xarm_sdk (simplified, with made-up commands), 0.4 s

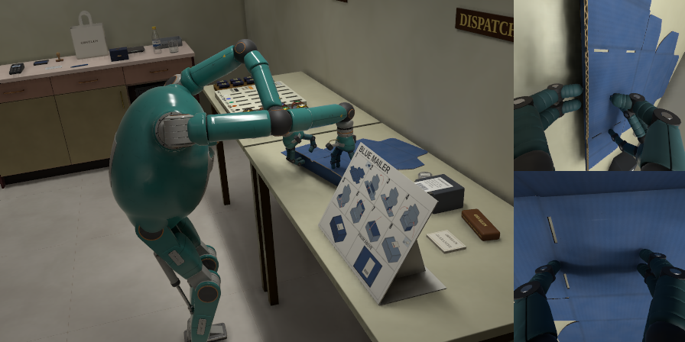R 649 -102 18, 1 1 -100, -36 93 1, 114, tips 0 -67 146, 12 65 147, -12 65 147. L 521 -18 61, 51 20 -84, 78 30 55, 38, tips 0 25 129, 12 -29 131, -12 -32 132. Base. Camera 137 -1888 879, 9 91 -41, 99 -13 -9
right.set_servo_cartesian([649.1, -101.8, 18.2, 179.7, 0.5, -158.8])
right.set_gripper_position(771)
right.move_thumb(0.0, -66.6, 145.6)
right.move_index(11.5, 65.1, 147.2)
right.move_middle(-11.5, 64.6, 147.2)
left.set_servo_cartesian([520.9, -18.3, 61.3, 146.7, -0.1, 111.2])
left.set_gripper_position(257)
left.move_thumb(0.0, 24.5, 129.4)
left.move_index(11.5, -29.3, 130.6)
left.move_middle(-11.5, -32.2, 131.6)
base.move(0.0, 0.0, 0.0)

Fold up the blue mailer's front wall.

right.set_servo_cartesian([649.8, -102.7, 9.0, 181.5, 0.3, -159.0])
right.set_gripper_position(672)
right.move_thumb(0.0, -66.5, 145.7)
right.move_index(11.5, 58.1, 148.2)
right.move_middle(-11.5, 63.6, 147.2)
left.set_servo_cartesian([505.3, -28.8, 42.1, 160.1, 0.0, 111.2])
left.set_gripper_position(258)
left.move_thumb(0.0, 24.3, 129.4)
left.move_index(11.5, -31.3, 130.6)
left.move_middle(-11.5, -33.0, 131.7)
base.move(0.1, -0.1, 0.0)
